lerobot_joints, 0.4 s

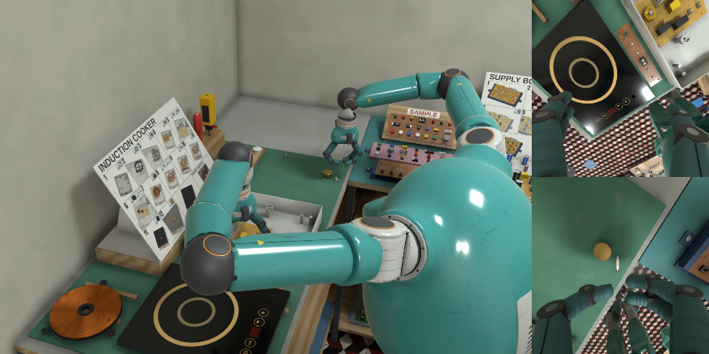R joints 89 76 -83 97 -84 75 -17, 490 -325 75, 1 1 -100, -56 -83 -1, 15, tips 0 -17 130, 12 15 131, -12 15 130. L joints 91 93 -64 128 -72 90 -48, 346 289 198, 0 -1 -100, -26 -96 1, 126, tips 0 75 145, 12 -74 147, -12 -74 147. Torso joints 470. Base. Camera -299 902 976, 56 -61 -55, -73 -68 1
{"right_j1.pos": 88.7, "right_j2.pos": 76.1, "right_j3.pos": -83.1, "right_j4.pos": 96.5, "right_j5.pos": -83.6, "right_j6.pos": 75.4, "right_j7.pos": -17.3, "right_grip.pos": 12, "right_thumb_x.pos": 0.0, "right_thumb_y.pos": -16.9, "right_thumb_z.pos": 129.6, "right_index_x.pos": 11.5, "right_index_y.pos": 14.9, "right_index_z.pos": 131.1, "right_middle_x.pos": -11.5, "right_middle_y.pos": 14.8, "right_middle_z.pos": 130.1, "left_j1.pos": 91.0, "left_j2.pos": 93.4, "left_j3.pos": -64.2, "left_j4.pos": 128.4, "left_j5.pos": -72.0, "left_j6.pos": 89.7, "left_j7.pos": -48.1, "left_grip.pos": 100, "left_thumb_x.pos": 0.0, "left_thumb_y.pos": 75.1, "left_thumb_z.pos": 145.4, "left_index_x.pos": 11.5, "left_index_y.pos": -74.1, "left_index_z.pos": 146.5, "left_middle_x.pos": -11.5, "left_middle_y.pos": -74.1, "left_middle_z.pos": 146.5, "t1.pos": 470.1, "forward.pos": 0.0, "left.pos": 0.0, "turn_left.pos": 0.0}

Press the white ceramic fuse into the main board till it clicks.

{"right_j1.pos": 87.8, "right_j2.pos": 75.3, "right_j3.pos": -83.4, "right_j4.pos": 95.8, "right_j5.pos": -84.2, "right_j6.pos": 74.5, "right_j7.pos": -17.0, "right_grip.pos": 11, "right_thumb_x.pos": 0.0, "right_thumb_y.pos": -16.0, "right_thumb_z.pos": 129.5, "right_index_x.pos": 11.5, "right_index_y.pos": 15.2, "right_index_z.pos": 130.2, "right_middle_x.pos": -11.5, "right_middle_y.pos": 15.3, "right_middle_z.pos": 130.2, "left_j1.pos": 91.0, "left_j2.pos": 93.4, "left_j3.pos": -64.2, "left_j4.pos": 128.4, "left_j5.pos": -72.0, "left_j6.pos": 89.7, "left_j7.pos": -48.1, "left_grip.pos": 100, "left_thumb_x.pos": 0.0, "left_thumb_y.pos": 75.1, "left_thumb_z.pos": 145.4, "left_index_x.pos": 11.5, "left_index_y.pos": -74.1, "left_index_z.pos": 146.5, "left_middle_x.pos": -11.5, "left_middle_y.pos": -74.1, "left_middle_z.pos": 146.5, "t1.pos": 470.1, "forward.pos": 0.0, "left.pos": 0.0, "turn_left.pos": 0.0}
